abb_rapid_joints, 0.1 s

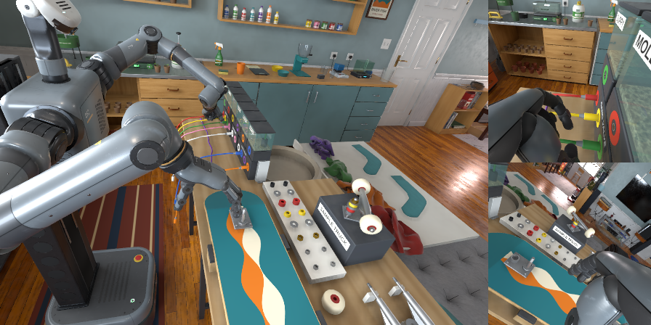R joints -22 85 49 106 -91 82 -173, 445 -421 1174, 0 0 -100, 100 0 0, 96, tips 17 -13 122, 29 106 123, 6 107 125, -18 107 121. L joints 108 71 -120 96 -105 82 -2, 584 359 1004, 56 14 -81, 47 -86 18, 9, tips 18 -28 108, 26 -64 109, 6 -44 74, -13 -40 66. Torso joints 665. Base. Camera 393 -825 1570, 24 79 -56, 97 -21 12
T_ROB_R: MoveAbsJ [-21.5,84.7,49.3,106.5,-90.7,82.1,-172.5], vmax, fine, tool0;
T_ROB_R: g_MoveTo 96.0;
T_ROB_R: Set_thumb [16.9,-12.7,121.9];
T_ROB_R: Set_index [29.1,106.0,123.5];
T_ROB_R: Set_middle [5.6,107.0,124.6];
T_ROB_R: Set_ring [-18.0,106.8,121.1];
T_ROB_L: MoveAbsJ [107.7,71.1,-119.6,96.2,-105.1,81.6,-1.6], vmax, fine, tool0;
T_ROB_L: g_MoveTo 9.2;
T_ROB_L: Set_thumb [17.6,-28.4,108.1];
T_ROB_L: Set_index [25.5,-64.4,109.0];
T_ROB_L: Set_middle [5.6,-43.6,74.0];
T_ROB_L: Set_ring [-13.1,-39.6,65.6];
Set_torso [664.6];
Set_base [0.0,0.0,0.0];

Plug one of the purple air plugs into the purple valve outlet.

T_ROB_R: MoveAbsJ [-21.6,84.7,49.3,106.5,-90.7,82.1,-172.5], vmax, fine, tool0;
T_ROB_R: Set_thumb [16.8,-12.7,121.9];
T_ROB_L: MoveAbsJ [111.9,75.4,-120.2,103.0,-105.5,84.4,-1.9], vmax, fine, tool0;
T_ROB_L: g_MoveTo 10.9;
T_ROB_L: Set_thumb [17.6,-27.4,107.4];
T_ROB_L: Set_index [25.6,-65.5,109.1];
T_ROB_L: Set_middle [5.6,-43.6,74.1];
T_ROB_L: Set_ring [-13.2,-40.4,66.9];
